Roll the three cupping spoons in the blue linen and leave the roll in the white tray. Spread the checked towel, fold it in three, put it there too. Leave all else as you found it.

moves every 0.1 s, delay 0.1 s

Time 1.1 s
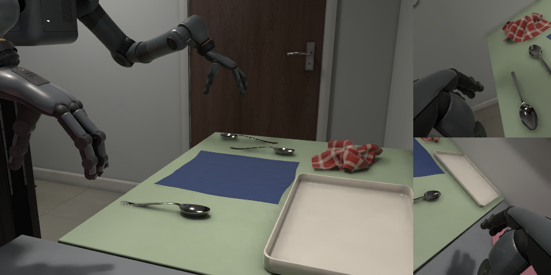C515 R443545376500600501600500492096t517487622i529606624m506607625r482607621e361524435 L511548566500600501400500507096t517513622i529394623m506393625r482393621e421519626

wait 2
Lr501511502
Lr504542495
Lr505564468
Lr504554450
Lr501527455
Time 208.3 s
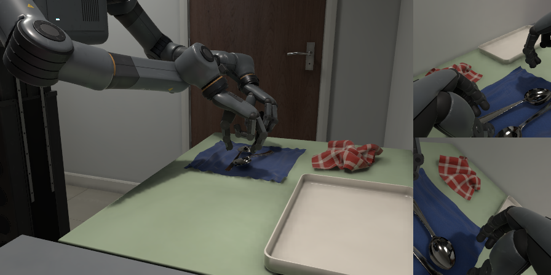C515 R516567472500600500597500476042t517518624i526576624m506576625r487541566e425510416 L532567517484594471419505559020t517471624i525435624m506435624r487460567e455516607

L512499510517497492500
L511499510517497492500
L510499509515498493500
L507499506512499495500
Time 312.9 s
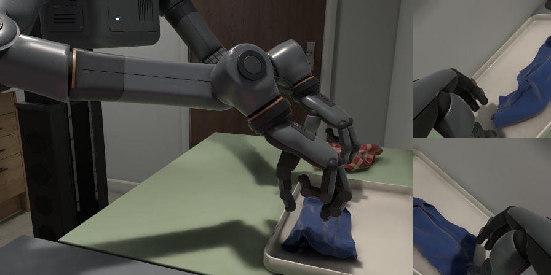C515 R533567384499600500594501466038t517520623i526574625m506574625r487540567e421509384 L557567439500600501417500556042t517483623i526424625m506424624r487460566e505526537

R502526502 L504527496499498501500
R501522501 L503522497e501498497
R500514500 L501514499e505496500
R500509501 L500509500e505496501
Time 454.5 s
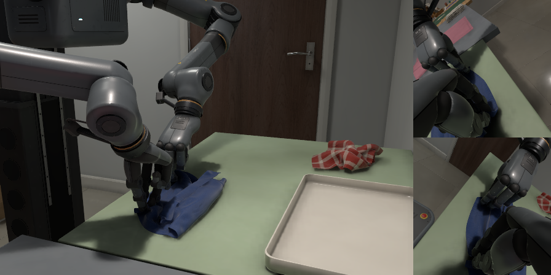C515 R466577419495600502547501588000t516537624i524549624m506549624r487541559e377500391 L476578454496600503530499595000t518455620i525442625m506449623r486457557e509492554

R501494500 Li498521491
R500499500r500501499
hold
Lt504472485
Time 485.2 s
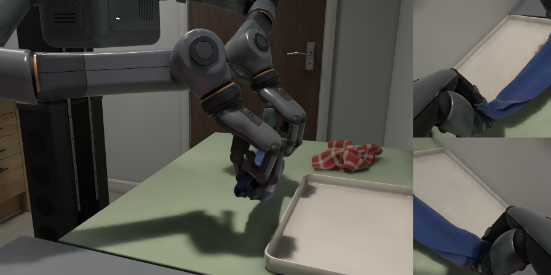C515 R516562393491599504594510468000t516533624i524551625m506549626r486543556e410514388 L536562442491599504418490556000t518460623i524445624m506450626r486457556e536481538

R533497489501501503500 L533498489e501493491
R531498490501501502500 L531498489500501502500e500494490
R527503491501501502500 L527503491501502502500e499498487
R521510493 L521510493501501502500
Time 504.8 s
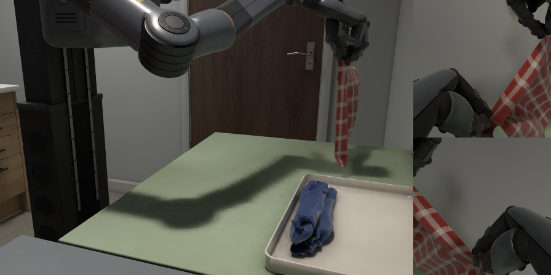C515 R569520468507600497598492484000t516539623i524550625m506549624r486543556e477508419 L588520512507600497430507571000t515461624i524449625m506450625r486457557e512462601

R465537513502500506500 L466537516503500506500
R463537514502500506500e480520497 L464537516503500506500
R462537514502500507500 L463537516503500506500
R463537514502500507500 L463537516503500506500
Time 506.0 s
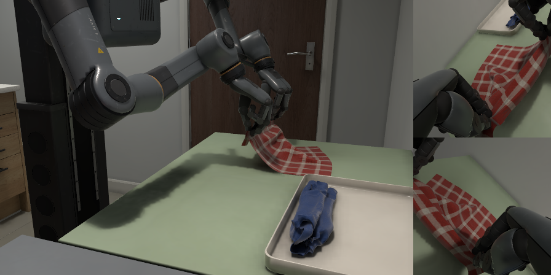C515 R522562488492600503598508483000t516539623i524550625m506549624r486543556e450530419 L542562532492600503430492571000t515461623i524449625m506450625r486457557e495459611

R460532516499500499500e476509501 L460533518500500499500e487510507
R467531513498500497500 L466531515499500496500
R476528509498499495500 L475528512498500495500
R485523505499499496500 L484523509498500497500
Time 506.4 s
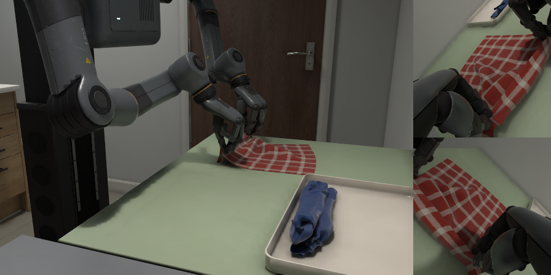C515 R507577495498600501599502483000t516539623i524550625m506549624r486543556e438534419 L526576539497600501429497571000t515461624i524449625m506450625r486457557e487466615

R492517502499500498500 L492517505499500498500
R497509500 L498510503
R499504500 L500505502
hold
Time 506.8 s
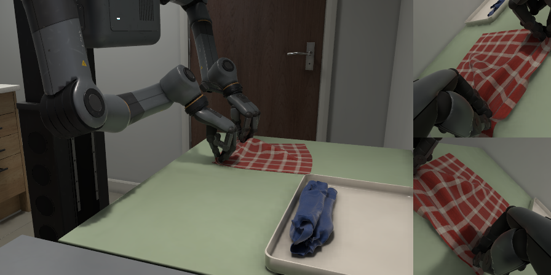C515 R505581495500600500599500483000t516539623i524550625m506549624r486543556e437535420 L524580540500600500429500571000t515461624i524449625m506450625r486457557e484471617

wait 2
Rt506536480i498479490m500483489 Lm500518488
R498502500t504524488i499490495m500493494r500499502 L499504503t505475488i499510495m500508493r500501502
R497502501t502498499i501511501m500513500r500499505 L497504504t502502498i501488501m500488499r500502506
R495502502t501479500i502526500m500527501r500496508 L496504504t501522500i502475500m500475500r500501506
R494502502t500474501i502526500m500526501r500497507 L496503504t501526500i502477500m500476500r500501506
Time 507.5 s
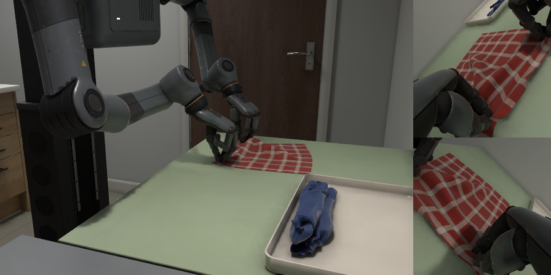C515 R505581495500600500599500483000t516540623i524552625m506551623r487542558e436535420 L523580540500600500429500571000t515460623i524448625m506447624r487459559e484471617

R495502502t500477501i502523498m500520500r500500506 L495503503t500523501i502478498m500477500r500501505
R496502502t500490500i502516498m500508500r500501503 L495503503t500509500i502484498m500485499r500501504
R497501502t500498500i501511498m500502500r500501502 L497502502t500501500i501488498m500489499
Rt500501500i500505500 Lm500494500
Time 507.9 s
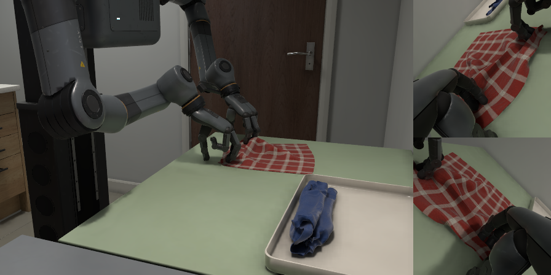C515 R502581496500600500599500483048t517515624i527581623m506577624r487540566e435535420 L522581541500600500429500571049t517485623i527419623m506419623r487460566e482470617

Ri500496501 Li500497500m500498501
R500501500i499493502 Li500504501m500501501
Li499507502m500503501
Lm500504501
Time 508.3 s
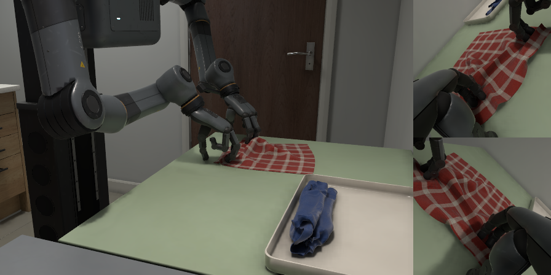C515 R502581496500600500599500483046t517516624i527579624m506577624r487540567e435535420 L522581541500600500429500571051t517484623i527417623m506416624r487460567e482470617

Ri500498500 Li499505501m500504501
R500497500i500498500 L499498501i500504500m500504501
R499490500 L498490502i500503500m500504501
R501480499 L502479501
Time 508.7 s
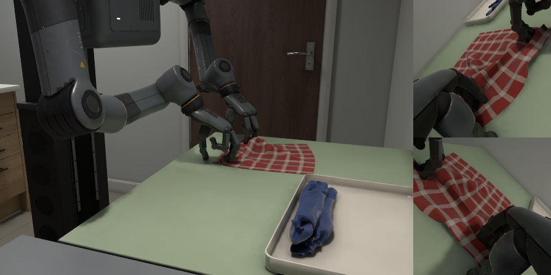C515 R502580496499600500599500483044t517516624i526577625m506577624r487540567e435535420 L521580541499600500429499571045t517484623i526423625m506421625r487460567e483468617

R506471496501500501500 L509471501501498501500i500499500m500502500
R514471491501499502500e511496496 L519472501501495502500i500499500
R526481484501499503500e515493493 L532481500502492504500
R530491482502500504500e514493493 L536490500502492504500
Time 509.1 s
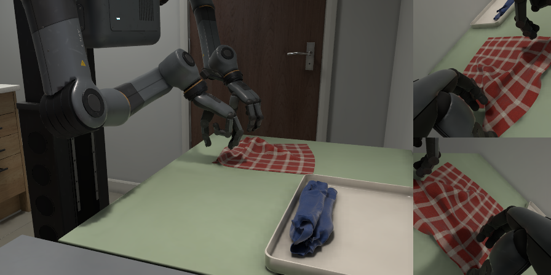C515 R505570494498600501599502484044t517516624i526577625m506577624r487540567e437534419 L526569542498600501427498568044t517483623i526423625m506423625r487460567e487457614

R524495487502500503500 L529495501501494503500
R514497492 L517497501501496501500
R505498497500500500500
R500499499
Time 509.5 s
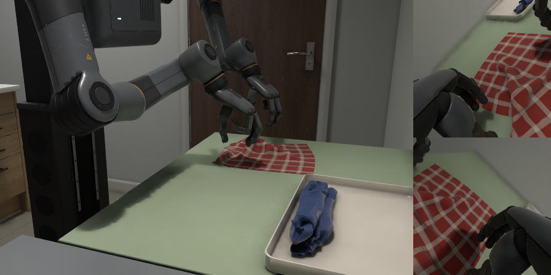C515 R515567488494600503599507484044t517516624i526577625m506577624r487540567e442532417 L538566542493600503421493561044t517483623i526423625m506423625r487460567e490456613

hold
hold
hold
Le495505503
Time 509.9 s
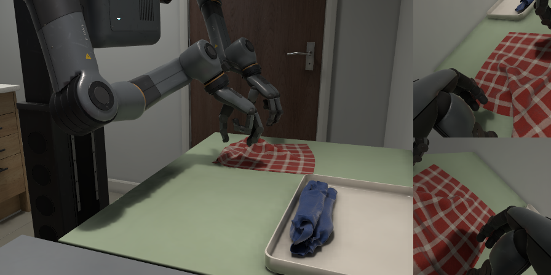C515 R515567488494600503599506484044t517516624i526577625m506577624r487540567e442532417 L538566542494600503421493561044t517483623i526423625m506423625r487460567e490457613

L500500500e491510505
Le489511506
Le487514506
Le483518508
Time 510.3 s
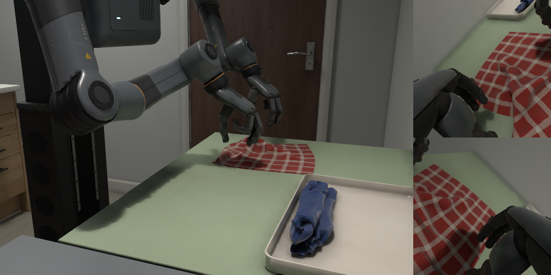C515 R515567488494600503599506484044t517516624i526577625m506577624r487540567e442532417 L538566542493600503421493561044t517483623i526423625m506423625r487460567e485462616

Le482520507
Le481524506
L500500500e477529505
Le474531504
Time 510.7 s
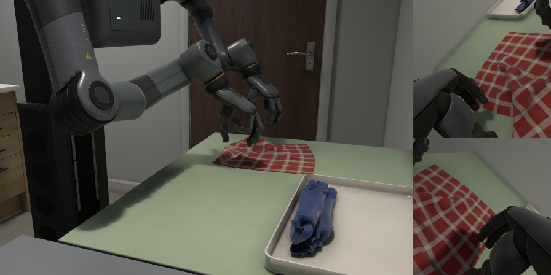C515 R515567488494600503599506484044t517516624i526577625m506577624r487540567e442532417 L538566542493600503421493561044t517483623i526423625m506423625r487460567e477472619

L500499500e474532501
Le476532498
L500500500
hold
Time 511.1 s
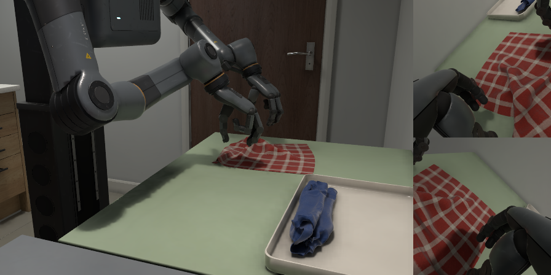C515 R515567488494600503599506484044t517516624i526577625m506577624r487540567e442532417 L538566542493600503421493561044t517483623i526423625m506423625r487460567e467483619

hold
R511500498 L506500494500498499500
R524500497499501499500 L513499487499496498500
R537499496499502498500 L522499480498494496500
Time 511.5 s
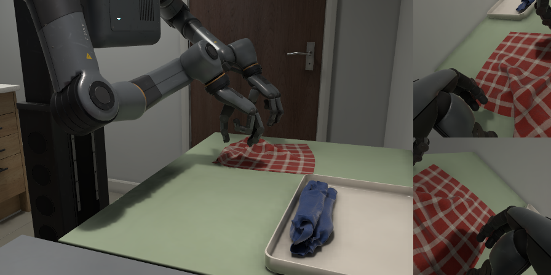C515 R518567487494600503599506484044t517516624i526577625m506577624r487540567e445531418 L540566540494600503419494559044t517483623i526423625m506423625r487460567e469488617

R547500495499502497500 L527502475498492495500
R550505494498501497500e527490509 L524512476498492496500
R545513494498501497500e524491508 L518524482499494497500
R527524496e511497507 L509528490
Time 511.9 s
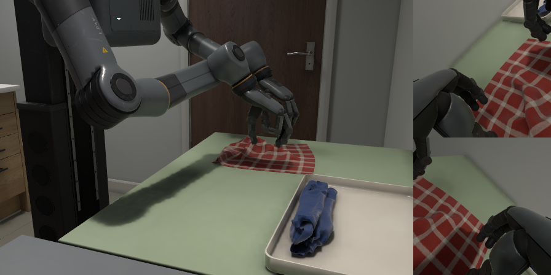C515 R536568485497600500598503482044t517516624i526577625m506577624r487540567e453529421 L549568531499600500414500551044t517483623i526423625m506423625r487460567e472501611

R509531499e500502505 L502525497
R500527500e496503503 L499518500499500499500
R498518500e497502502 L499512500
R499509500e498501500 L499507500
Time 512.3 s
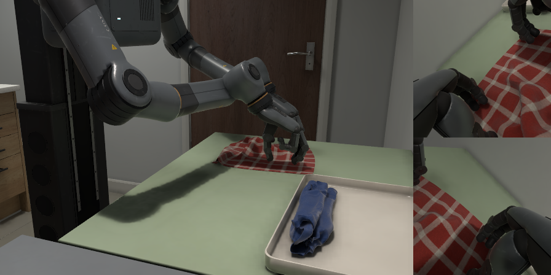C515 R543579484499600500598501481044t517516624i526577625m506577624r487540567e456529424 L552579528501600499413501549044t517483623i526423625m506423625r487460567e471510606

hold
Ri500501500
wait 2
L500501500
Ri500501500 L500502500
L500503500t500500501
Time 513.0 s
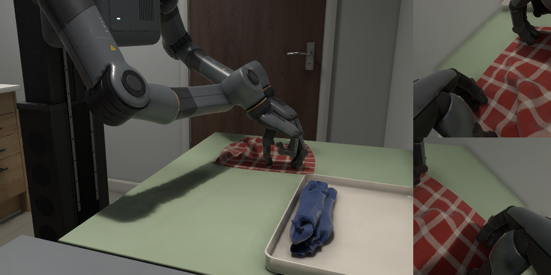C515 R543581484499600500598501481044t517517624i526577625m506577624r487540567e455529424 L552581528502600499413502549044t516484624i526423625m506423625r487460567e471511605

Ri500501500
Ri500501500 Lt501500501
hold
Lt501500500
hold
Rt499500500 L501503501
R503501499 L506503500500502500500
R507502497 L512503500500505500500
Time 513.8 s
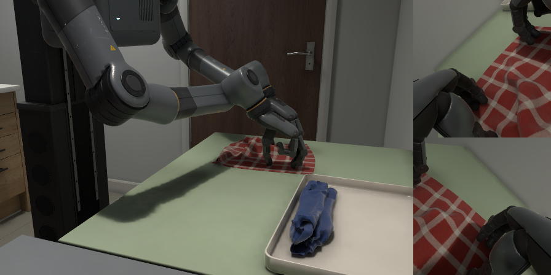C515 R543581484499600500598501481044t517517624i526577625m506577624r487540567e455529424 L552581528501600499413501549044t517484624i526423625m506423625r487460567e471511605

R510502496 L516502499500506500500
R510502495 L518502499500506499500
R510502495 L518502499499506499500
R510502495500501500500 L517503499500507500500t500498499
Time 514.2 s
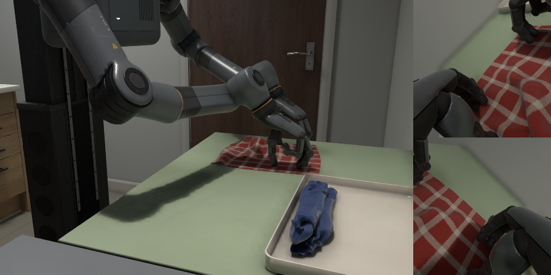C515 R547581482499600500598501481044t516516624i526577624m506577624r487540567e457528424 L559581528501600499418502557045t517485624i526423625m506423625r487460567e480508605

R510502495t501500500 L518502499500507500500
R511502495 L518502500500506500500
R511502495 L518502499499506500500
R509502495m500501501 L517502499499507500500t499499500
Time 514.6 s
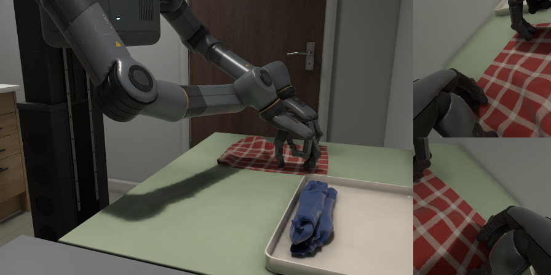C515 R551581480499600500598501480045t517516624i526577624m506577624r487540567e459527425 L567581527501600499424501565044t517483623i526423625m506424625r487460567e489504604

R508502495 L516502499500506499500m500499500
R508502495 L514502499500505499500
Rt500501500 L509502499
R502502499 L504502500t500499501
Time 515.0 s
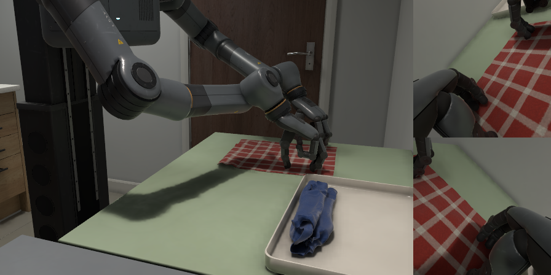C515 R554581479499600500598501480044t517516624i526577625m506576625r487540567e461526425 L572581527501600499429502571044t517483623i526423625m506423625r487460567e495502602

hold
hold
Rm500502500
R501498500 L500498500
R500489500t499501500m500503500 L499489500t499500500
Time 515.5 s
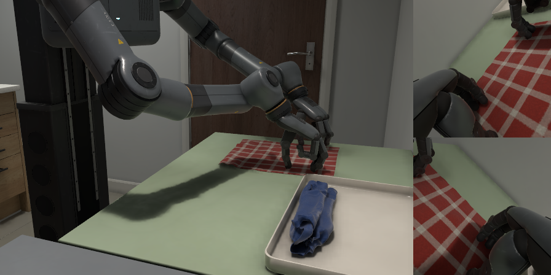C515 R554581479500600500598500480044t517516624i526577625m506576625r487540567e461526425 L573581527501600499429502571043t517483624i526423625m506423625r487460567e495502602

R495478501500499500500t499500500m500501500 L495478502
R485471502500499501500i500499500m500499500 L486470506500498501500t500501500
R473474504501498502500 L474473510501495502500
R462484506501497502500e483505486 L464484515502493503500
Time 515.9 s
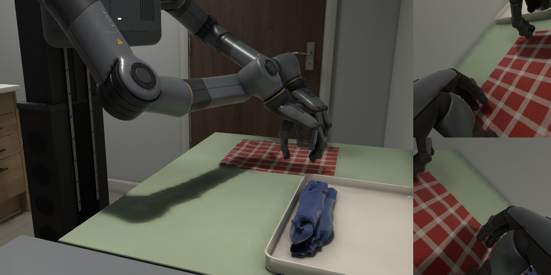C515 R550571479498600500598502482045t516517624i526577625m506578625r487540567e458527422 L569571528501600499427501569043t516483624i526423625m506423625r487460567e491494609

R456493506501496503500e479506485 L459493517502492504500
R456496506501496503500e478506488 L459495517502492504500
R463497506501496503500 L466496515501493503500
R473497504 L475497511501495503500
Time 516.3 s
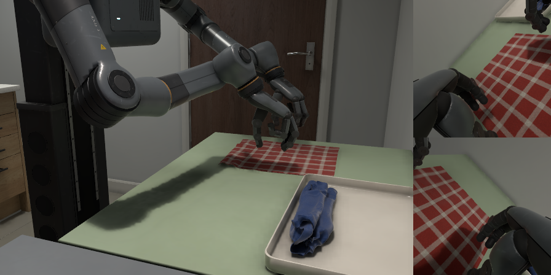C515 R533568482495600502599505487044t516517624i526577625m506577625r487540567e451529417 L553567535496600502421496561044t517483624i526423625m506423625r487460567e481488614

R484499503500499502500 L485499506501497502500
hold
R500501500
hold
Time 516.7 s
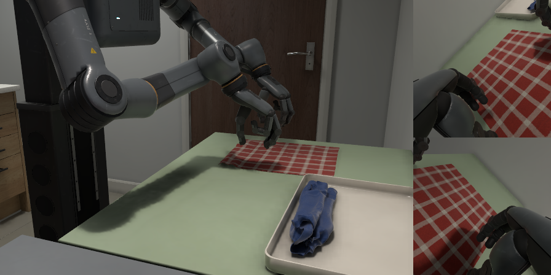C515 R526567484493600502599507489044t516517624i526577625m506577625r487540567e447530416 L546566538494600502418494557044t517483624i526423625m506423625r487460567e476485617

hold
R497509501500501498500t500501500i500499500m500499500 L497509500499498498500t500499500i500501500m500501500
R496519502499503497500 L495519500499496496500
R495525502499504496500 L494526500499495495500
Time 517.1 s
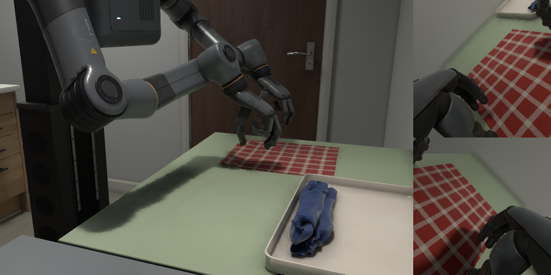C515 R525569484494600502599506488044t516517624i526577625m506577625r487540567e446530416 L546568538495600501417495556044t517483624i526423625m506423625r487460567e475487616

R495527502499504496500 L494528499498495495500
R496523501499503497500 L496523499
R499514501e499501500 L498515500
R500507500 L500507500500500499500
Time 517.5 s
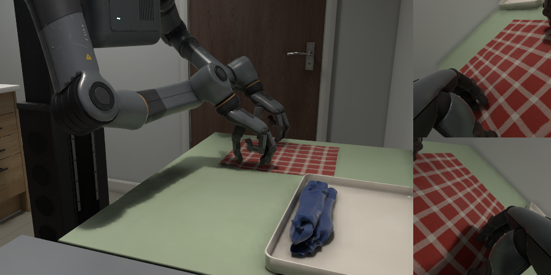C515 R523580484500600500598501482042t516517624i526576625m506576625r487540567e442532418 L543580538501600499414501550042t517483624i526424625m506424625r487460567e465501612

hold
hold
Rt501500500
R500502500
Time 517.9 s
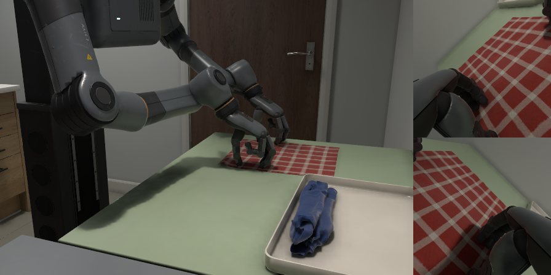C515 R524581484500600500598500483042t517517624i526576625m506576624r487540567e442532418 L543581538501600499414502551042t517483624i526424625m506424625r487460567e464502612

L500502500
R500503500 L500503500t500500499
R500504500 L500504500
Rt501501500
L501504500
hold
L500504501t501499501
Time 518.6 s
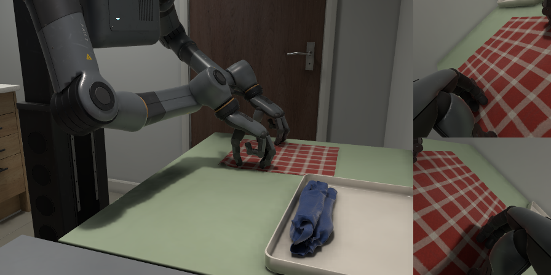C515 R523581484500600501598500483042t516517623i526576625m506576624r487540567e442532418 L543581538501600499414501551042t516483623i526424625m506424625r487460567e465502612

hold
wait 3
L500505501500500501500t502499500
hold
hold
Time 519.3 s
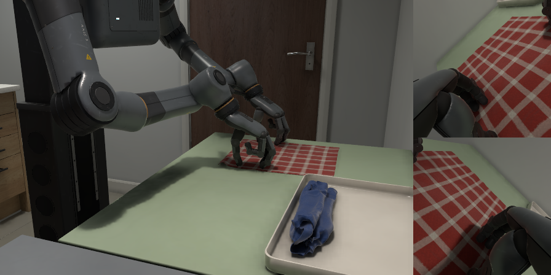C515 R523581485500600501598500483042t516517623i526576625m506576624r487540567e442532418 L543581538501600500414501551042t516483623i526424625m506424624r487460567e465502612

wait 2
Rt501505500i500495500m500495500 Lt501495500i500505500m500505500
R500505500
Rt500505500 Lt500495500m500505500
R500504499i500495500m500495500 Lt500495500i500505500m500505500
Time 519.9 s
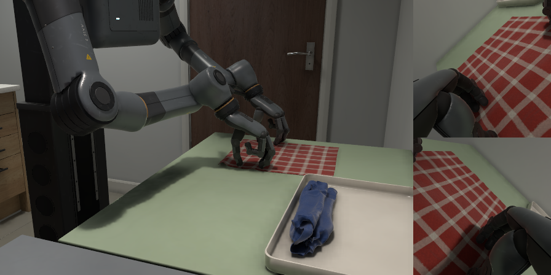C515 R523581485500600501599500483037t516519623i526572625m506572624r487540567e442532418 L543581538501600500414501551037t516481623i526428625m506428624r487460567e465502612

Rt501504500i500495500 Lm500505500
Rt501504500i500495500m500495500 Lt501495500i500505500m500505500
R501505499t501505500i500495500m500495500 Lt501495500i500505500m500505500
Ri500495500 Lt501494500i500505500m500505500
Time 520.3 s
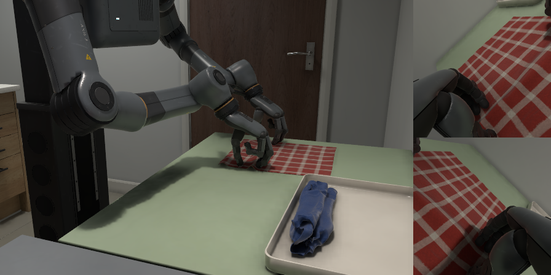C515 R523581485500600501599500483030t516521624i525567625m506567624r487540567e442532418 L543581538500600500414500551031t516480624i525433625m506433624r487460567e465501612

Rt500505500i500495500m500495500 Lt501494500i500505500m500505500
R501504499t500506500i499495500m500495500 Lt501493500i500505500m500505500
Ri499494500 Lt501493500i500505500m500505500
Rt501506500i499494500m500495500 Lt501492500i500505500m500505500
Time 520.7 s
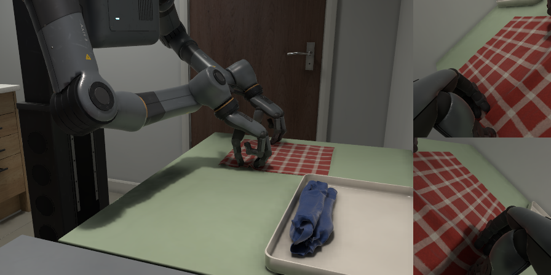C515 R523581485499600501599501483021t516524624i525562625m506561624r487540567e442532418 L543581538500600500414500551022t516477624i525439625m506439625r487460567e465501612

R501505499t501506500i499494500m500495500 L501504501t501492499i500505500m500505500
Rt501506499i499493499m500495500 Lt501492499i500505500m500505500
Rt501507499i499493499m500495500 Lt501492499i499505500m500505500
Rt500507500i499494500m500495500 L501505501i499506500m500505500
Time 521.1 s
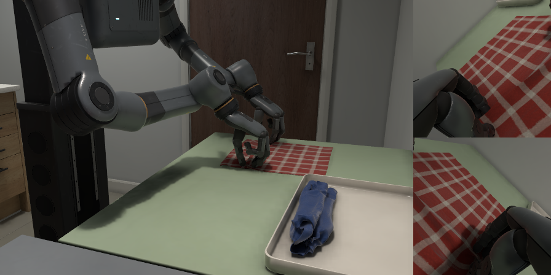C515 R523581485500600501598501483010t516529624i524555625m506556624r487540567e442532418 L543581538500600500414501551009t517470624i524444625m506445625r487460567e465502612

R501504499t500505500i500495500m500495500 L501505501t500495500i499506500m500505500
Rt501500500i500495499m500495500 Lt500495500i499506499m500505500
Rt500502500i500497499m500497500 Lt500494500m500501500
Rt502517495i499492497m500493496r500500499 Lt501484495i499508497m500507496r500500499
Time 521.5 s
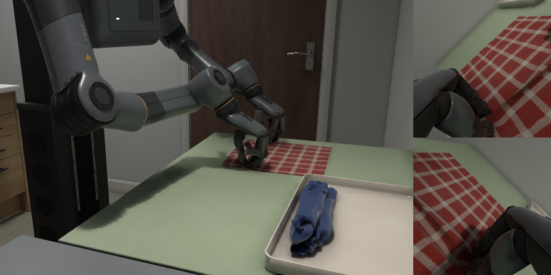C515 R523581485500600501598500483003t517531624i524550625m506551625r487540567e442532418 L543581538501600499414501551003t517468624i524450625m506449625r487460567e465502612

Rt503531488i499487494m500488492r500500497 Lt503470488i499515493m500514492r500500497
R500505499t506541480i499483491m500483489 Lt506460479i498521489m500519488
Rr500500497 Lt506462480m500518489r500500497
Rr500500497 Lr500500497
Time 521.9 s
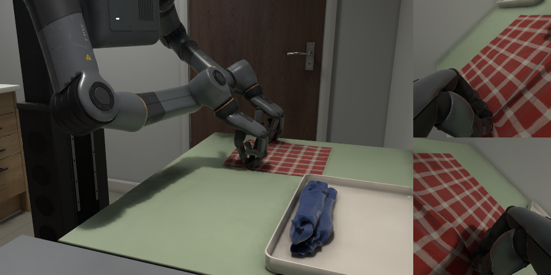C515 R523581485500600501599500483000t517536623i523544623m506549624r487540564e442532418 L543581538501600499414501551000t517465623i524451624m506452624r487460564e465502612

Rr500500497 L500504501r500500497
Rr500500497 Lr500500497
Ri499484491r500500497 Lr500500497
hold
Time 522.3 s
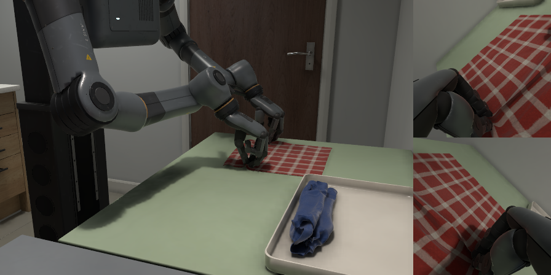C515 R523581485500600501599500483000t517536623i523544623m506549624r487540560e442532418 L543581538501600499414501551000t517464623i524451624m506452624r487460560e465502612

R502501498r500501497 L502501501r500499498
R504495497500500501500 L504496500501499502500r500499498
R508487496500500502500 L508488499501499503500t506463481
R511479496500500503500t506536481r500501499 L511479497501500503500m500516490r500499499
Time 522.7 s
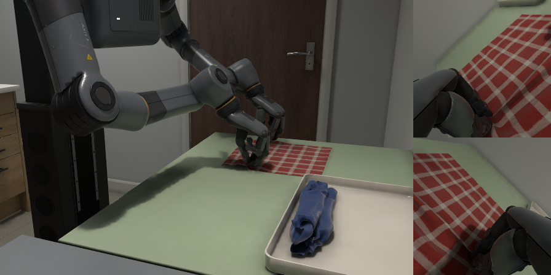C515 R525578484498600501598502483000t516537623i523545623m506549624r487541557e443532418 L545578538498600500413498550000t516464623i524451624m506453623r487459557e468500613

R510478496501500503500r500502499 L510478497502500503500
R507483497501500502500 L507483498r500498499
R504490498500500501500 L504490499501500501500
R501496499 L502495499
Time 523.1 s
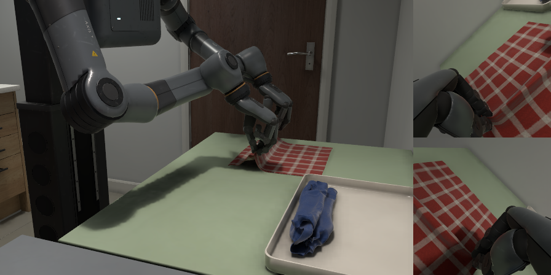C515 R528571483495600502598505483000t516537623i523545623m506549624r486543556e447531418 L548571537495600502413495550000t516464623i524451624m506453624r486457556e474495614

hold
R500500500
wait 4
R509495496501500503500 L509496496501500503500
R519490492502500507500e517492500 L520491492502500506500
